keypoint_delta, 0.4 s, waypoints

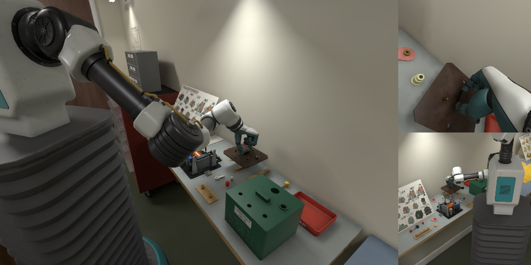R 188 428 678, 10 99 -14, 86 -1 52, 13, tips 15 28 124, 16 67 125, 7 45 63, -10 42 56, -22 41 51. Base. Camera 1333, -1 44 90, 100 3 0

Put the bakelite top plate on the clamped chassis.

R385411532510500505487501491t504539482i506462481m500500500r500500500l501499501 B500500500
